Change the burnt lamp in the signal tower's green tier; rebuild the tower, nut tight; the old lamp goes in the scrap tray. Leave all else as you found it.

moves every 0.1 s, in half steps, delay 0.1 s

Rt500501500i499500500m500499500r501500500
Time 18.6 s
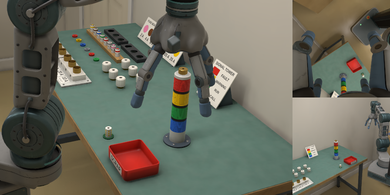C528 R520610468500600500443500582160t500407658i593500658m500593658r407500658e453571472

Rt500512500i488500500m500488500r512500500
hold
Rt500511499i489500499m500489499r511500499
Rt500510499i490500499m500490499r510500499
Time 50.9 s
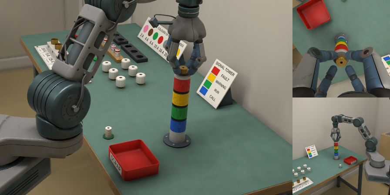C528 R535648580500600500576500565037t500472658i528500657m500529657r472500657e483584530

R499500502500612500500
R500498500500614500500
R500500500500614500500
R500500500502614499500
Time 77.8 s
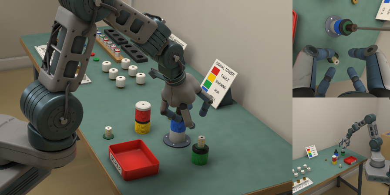C528 R538674558534588534594466495050t500465657i535500657m500534656r467500657e471575502

R453478555500482500500m500503501
R479494564500486500500
R505512569500490500500
R521520565502494499500e541520547
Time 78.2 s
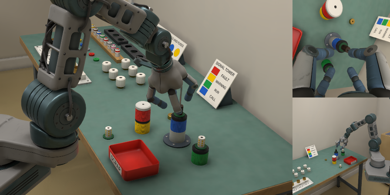C528 R530671571530588538594465507054t500463657i536500657m500536657r464500657e467573504

R522520548
R518518526t500504500i496500500m500496500r504500500
R510524512500500500500
R504534505t500504500m500496500r504500500
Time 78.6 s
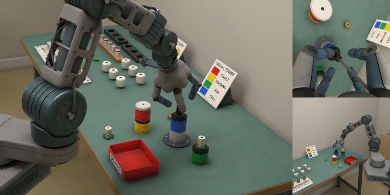C528 R534675580529587539593465508050t500465657i535500657m500534657r465500657e473576512

R500534500t500504500i496500500m500496500r504500500
R499528498t500501500i498500500r502500500
R499514498t500504499i493500498m500493498r507500498
Rt500501500i499500500m500498500r501500500
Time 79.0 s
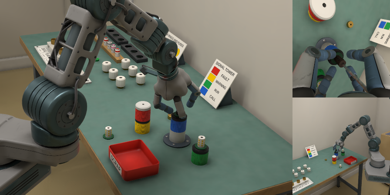C528 R534682580529587539593465508041t500469657i530500657m500529657r470500657e477578515

R498500501t500504499i495500498m500495498r505500498
Rt500500501i500500501m500499500r500500501
Rt500503499i495500499m500495499r505500499
Rt500499501i502500502m500504502r498500502
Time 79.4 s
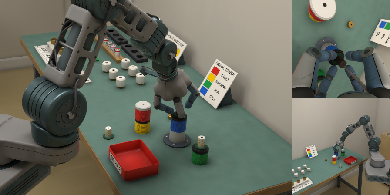C528 R534682580529587539593465508035t500472657i527500656m500526656r473500656e477578515

Rt500504500i498500501m500498501r502500501
Rt500503501i498500501m500498501r502500501
Rt500504500i496500500r504500500
Rt500504500i496500500m500496500r505500500
Rt500505500i496500500m500496500r505500500
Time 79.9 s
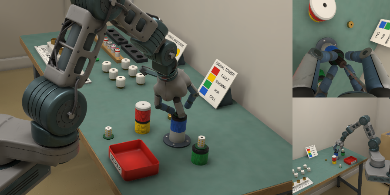C528 R534682580529587539593465508029t500476657i524500657m500524657r476500657e477578515

Rt500505500i496500500m500496500r504500500
Rt500505500i496500500m500496500r505500500
Rt500505500i496500500m500496500r505500500
Rt500505500i496500500m500496500r505500500
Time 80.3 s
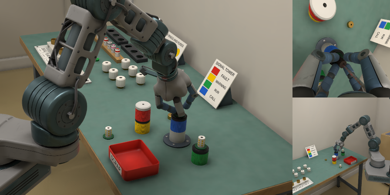C528 R534682580529587539593465508020t500481657i520500657m500520657r480500657e477578515

Rt500501500i499500500m500499500r501500500
R501496502t500504498i495500497m500494497r506500497
R502486501t500505497i492500496m500491496r508500496
R502468499m500492496r508500496
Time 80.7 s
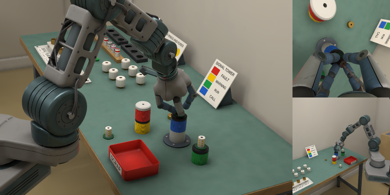C528 R534682580529588539593466508018t500482658i519500658m500519658r481500658e476578515

R500448500t500505497i494500497
R501438502500500500500
R501436502497500503500
R503442503490500507500
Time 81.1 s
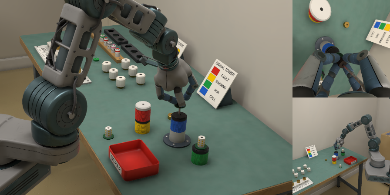C528 R534672580529588539594466508016t500483657i518500657m500518657r482500658e473576512

R504448505482500511500
R504454505479500514500
R503454503476500517500
R503452503476500517500
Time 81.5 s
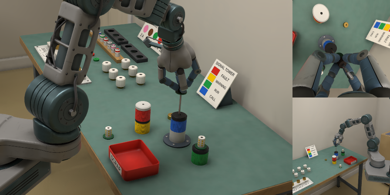C528 R534660580520594527596476512016t500483657i518500656m500517657r482500658e473575515

R503454503480500516500
R501450504484500511500
R501440502
R500438500496500501500i496500499m500495498
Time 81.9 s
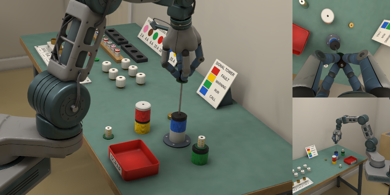C528 R534651580511598515598486515015t500483657i517500656m500517657r483500657e475576521

R497446497
R490466488501504502500t500504499i497500499m500496498r506500497
R476490476501510502500t500503499i498500499m499497498r505500497
R464518461501516502500
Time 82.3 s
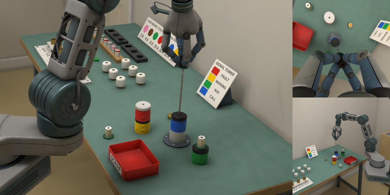C528 R533640580511598514598487514015t500483657i518500657m500517657r483500657e474576521

R452542449501520502500e463486444
R448558442502522501500i497499499m499496499
R444566437503524503500i496499498m499495498
R443570439501524504500t500504498i495499498r506499497
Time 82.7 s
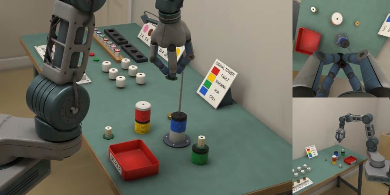C528 R524648569512598514599488500016t500483657i518500657m500518656r483500657e466572510

R443572441501524504500m499494498r507499497
R445574441501522504500
R446578443501522504500
R450582448501520502500i495499498
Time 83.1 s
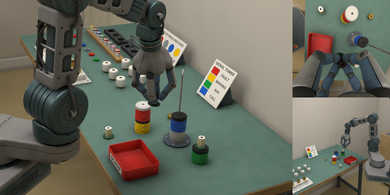C528 R511665555512598513598491480015t500483657i518500657m500517657r483500657e458571498

R455584451501518502500
R461584457502516501500e510504493
R470582469502512501500e524508505
R482568480501506502500e526510517
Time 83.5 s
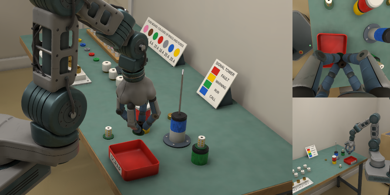C528 R503681546513598512595492469015t500483657i518500657m500517657r483500657e458571497

R494546493e523510521
R498524499
R500508500
R500502500
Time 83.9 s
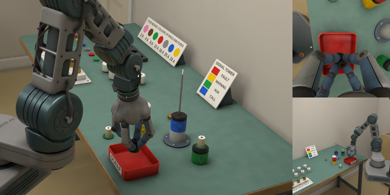C528 R500692544513598512594492466015t500483657i518500657m500517657r483500657e462573500

hold
hold
R500506500500502500500
R498516501
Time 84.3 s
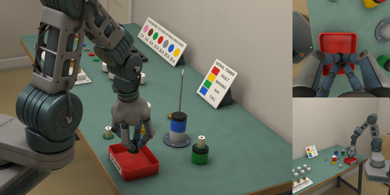C528 R500693544512598512594492466015t500483657i518500657m500517657r483500657e463573501

R499530502e515510515
R500540500e523522521
R500538500e521522521
R500532500e515516516
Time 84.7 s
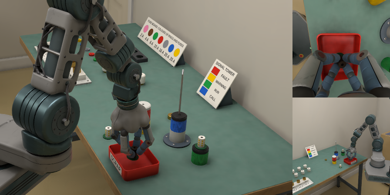C528 R500700544512599512593492465015t500483657i518500657m500517657r483500657e467576505

R500522500
R500514500
R500508500
hold
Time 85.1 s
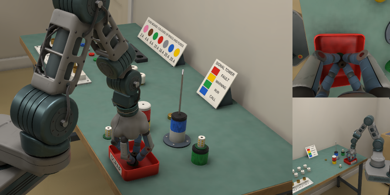C528 R500704544513598512593492465015t500483657i518500657m500517657r483500657e469578507

hold
hold
Rt500502499i498499499m500497499r503499499
Rt500499500i499500500m500499500r499500500
Rt500498500i502500500m500502500r498500500
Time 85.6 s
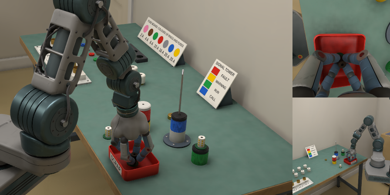C528 R500704544513598512593492465016t500483657i518500657m500518657r482500657e469578507

Rt500496500i504500500m500504500r496500500
Rt500489500i511500500m500511500r490500500
R500498500t500486500i514500500m500514500r487500500
R498490501
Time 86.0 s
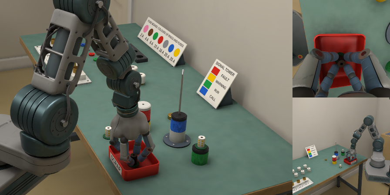C528 R500704544513598512593492465030t500475657i524500657m500524657r476500657e469578507

R498480501t500495500
R498470501r497500500
R499464502
R493470510500496500500
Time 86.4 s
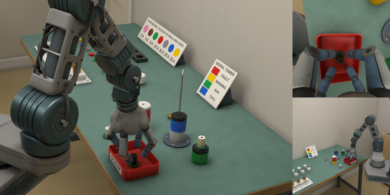C528 R500699544513598512593492465047t500467657i533500657m500533657r468500657e466576505

R486480523500492500500
R475488543498486501500
R465490560498480499500
R455492574497476497500
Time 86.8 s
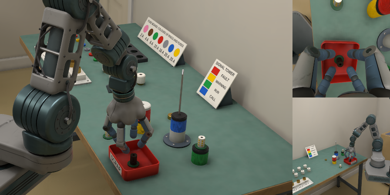C528 R496695551512599513596492473047t500467657i533500657m500533657r467500657e464575504

R451494581497472497500
R449496583497472497500
R451498581498472499500
R457498573499476498500
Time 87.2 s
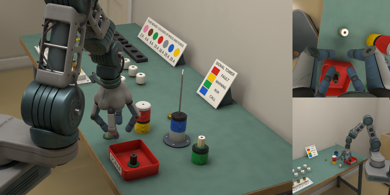C528 R485694568512598513599489492047t500467657i533500657m500533657r467500657e462575514

R463500561499480498500
R474500541499486498500
R484500525500490500500
R493500512
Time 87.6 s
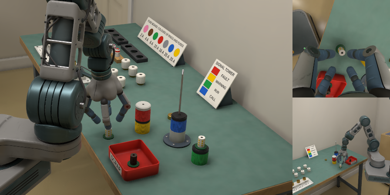C528 R478694579511599513599488506047t500467657i533500657m500533657r467500657e460576523

hold
hold
hold
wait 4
R504512505499500498500
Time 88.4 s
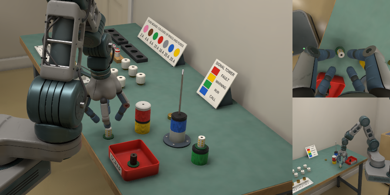C528 R478694580511599514599488507047t500467657i533500657m500533657r467500657e460576524

R507526508
R505544509e508524535
R504554505t500505500i496500500m500495500r504500500e509528539
R502546501e508522533
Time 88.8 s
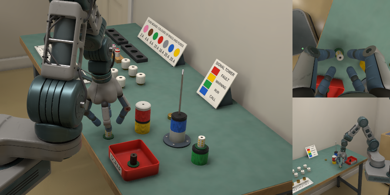C528 R479701582511599513599488507047t500467657i533500657m500533657r467500657e461580531

R500532500r504500500e505514524
R498516499t500502500i496500500m500497500r503500500e502508506
Rt500502499i497500499m500496499r504500499
Rt500501500i498500500m500499500r502500500
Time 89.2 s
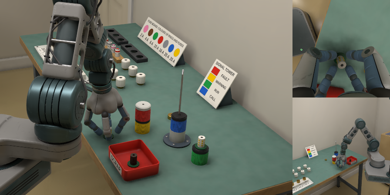C528 R479707582511598513599488507037t500472657i529500657m500528657r471500657e462583534

R501500502t500503499i497500499m500496499r504500499
Rt500500501i500500501m500501501r500500501
Rt500502500i498500500m500496499r503500499
Rt500503501i498500501m500496501r503500501
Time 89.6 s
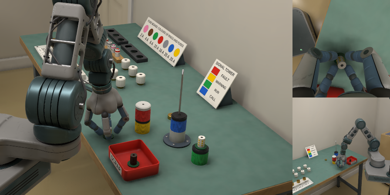C528 R479707582511598513599487507033t500474657i527500657m500526657r474500657e462583534

Rt500504500i497500500r504500500
Rt500504501i497500501m500496501r503500501
Rt500505500i496500500m500495500r504500500
Rt500505500i496500500m500494500r505500500
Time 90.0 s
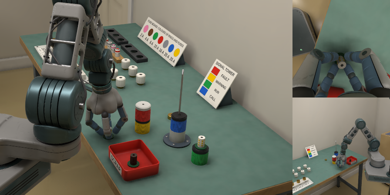C528 R479707582511598513599487507022t500479658i523500657m500520658r478500657e462583534

Rt500506500i495500500m500494500r505500500
Rt500506500i496500500m500494500r505500500
Rt500500499i496500500m500500499r505500500
Ri495500500r500500499
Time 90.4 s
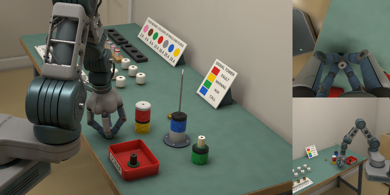C528 R479706582512598513599487507016t500483659i519500657m500518659r482500658e462583534

Rt500505498i498500499m500494497r503500498
R500494500t500509498i494500497m500489496r507500497
R500484500t500509498i493500496m500488496r509500496
R506468500
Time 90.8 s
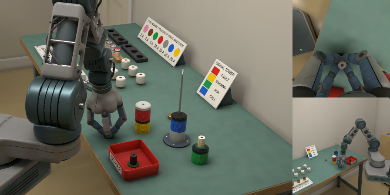C528 R479706582511598513599488507014t500484658i518500657m500517658r483500658e462582534

R518448499
R533430499t500507496
R548420499500498500500t500508496i493500496m500488494r509500496
R556416500i492500496m500487494
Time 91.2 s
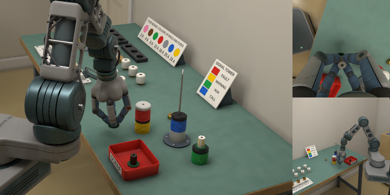C528 R484693582511598514599487507014t500484658i517500657m500517659r484500657e462578526

R562414499500498500500t500509496i491500496m500486493r511500495
R564416498498498501500m500485493
R566418498498496499500
R568420499
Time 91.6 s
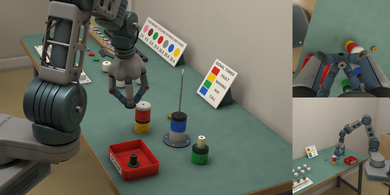C528 R497675581511598513599488509013t500484658i517500657m500517658r484500657e463574517

R569420501500498500500t500510495
R568422499500498500500
R569422501500498500500
R571422500500498500500
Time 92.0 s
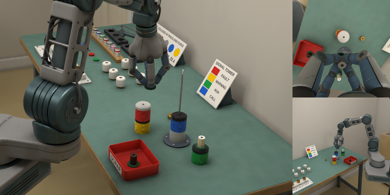C528 R512658581511598514599488511013t500484658i517500657m500517659r484500657e466574514

R573424500499498498500
R570432498499498498500
R564442498500498500500e535516519
R554460499500498500500e534518517
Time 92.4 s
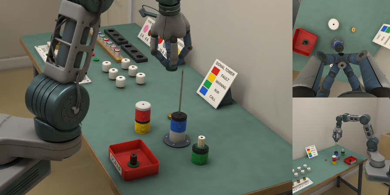C528 R527642580511598514598488513013t500484658i517500657m500517659r484500657e471575517

R539484499
R523504502
R509516502
R502516501
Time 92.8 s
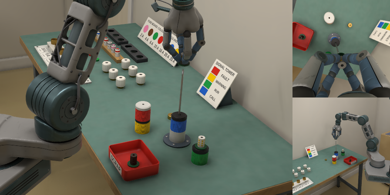C528 R534639580510598514598488514013t500484658i517500657m500517659r484500657e477578520

hold
hold
Ri492501496m501485492r510501495
hold
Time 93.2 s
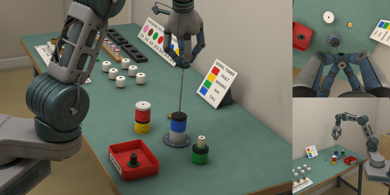C528 R534641580511598514598487514013t500484658i517500657m500517659r484500657e477578520

R500502500498498501500
R498504501494498502500
R499504502495500504500
R501506502495500504500
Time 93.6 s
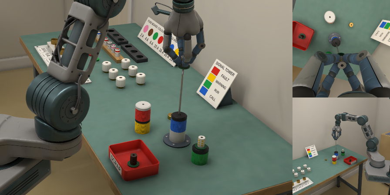C528 R534642580510599512598489515013t500484658i517500657m500517658r484500657e477578521

R502508499i493501496m501485492r510501495
R500510500t500511495i493501497m501484492r510501495
R498512501
R500510500
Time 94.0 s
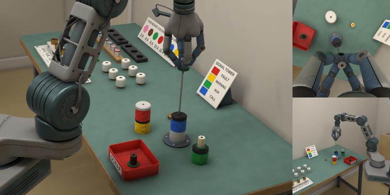C528 R534644580508599510598490515013t500484658i517500657m500517658r484500657e478579522

R500510500
R500512500
R500508500
R500504500t500511494i492501496m501484492r510501495
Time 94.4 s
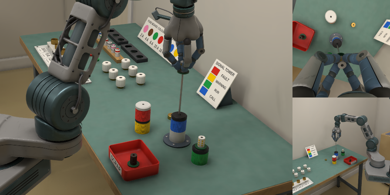C528 R534646580508599510598490515013t500484658i517500657m500517658r484500657e478579522

Ri492501496m501484492r509501495
Ri492501496m501484492r509501495
Ri493501497m501484492r509501496
R500504500t500510496i494501498m501485493r508501497
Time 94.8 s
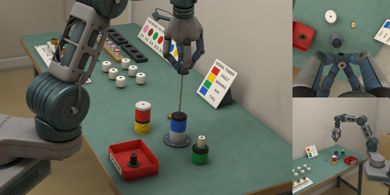C528 R534646580508599510598490515013t500484658i517500657m500517658r484500657e478579522

R500514500t500509496i495501498m501486493r507501497
R500524500t500508496m501487493r506501497
R500532500503500497500i495501497m501487494r506501497
R499534498508500493500t500508496m501488494r506501497
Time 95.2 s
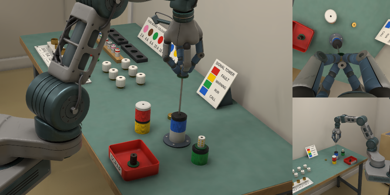C528 R534650580508599510598490515014t500484658i518500657m500517658r484500658e478579522

R499534498514500490500m501488495r505501498
R498536499517500487500m501488495r505501498
R498538499521500486500t500507497i495500498m501488495r505501498
R499538498521500486500m501488494r505501498
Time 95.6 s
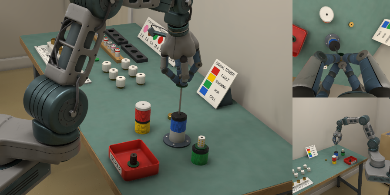C528 R534658580516597520597481514014t500484658i518500657m500517659r483500658e476578517

R499536498523500485500m501488494r505501498
R500538500521500486500m501488494r505501498
R500538500518498489500m501488494r505501498
R501546502512498492500m501488494r505501498
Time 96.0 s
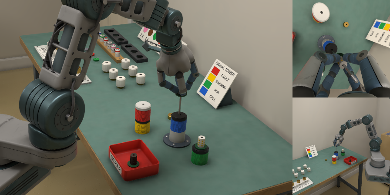C528 R534665580526591534595469510014t500484658i518500657m500517659r484500658e472577510

R502556501507500496500m501488494r505501498
R503560503m501488494r505501498e518520511
R503558503i494501497m501488494r505501498
R502544501i494501497m501488494r505501498
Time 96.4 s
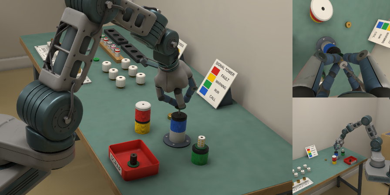C528 R534677580528589537594467509014t500484658i518500658m500518659r484500658e475579511

R501530502i494501497m501488494r505501498
R501516502i494501497m501488494r505501498
R502506501i494501497m501488494r505501498
Rt500503499i497500499m501494497r502501499
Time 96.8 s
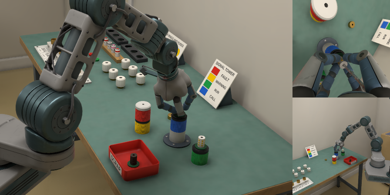C528 R534682580528588538594467509014t500484658i518500658m500518659r484500657e477581513

R503502503t500500501i499500500m500499500r499500500
Rt500498500i502500500m500502500r498500500
Rt500496500i504500500m500504500r496500500
Rt500489499i511500499m500511498r490500500
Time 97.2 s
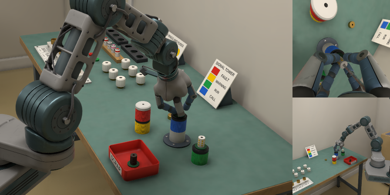C528 R534683580528588538594467509018t500483658i520500658m500520660r482500658e477581513

Rt500485499i511500499m500512498r485500499
Rt500485499i507500500m500508499r485500500
Rt500492500m500503499r494500500
R500494500t500491500i509500500m500509499r492500500
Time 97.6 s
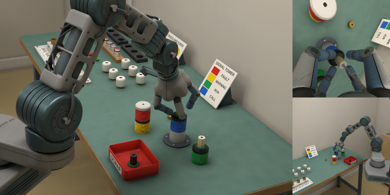C528 R534683580528588538594466509044t500467657i530500657m500530658r467500657e477581513

R500482500t500491501i512500500m500512500r491500500
R500472500m500511500
R499470498
R495474489t500499500
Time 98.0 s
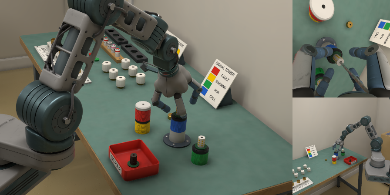C528 R534679580528588538594466509064t500458658i541500658m500541658r459500657e476580512

R489480476
R486488452500504500500
R491498426500510500500
R505508409502516499500
